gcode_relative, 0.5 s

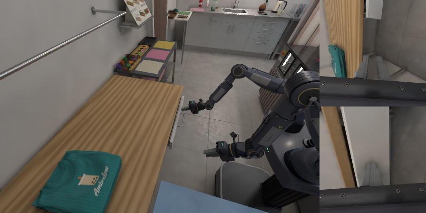R 687 -286 760, 88 0 -48, -48 0 -88, 0. L 491 176 923, 77 -1 -64, -64 0 -77, 17. Base. Camera 623 626 1650, 21 -69 -69, -96 -29 0

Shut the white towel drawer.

T1 G91 G1 X16.5 Y-0.4 Z-0.3 A0.1 B-0.4 C0.1 S0.2
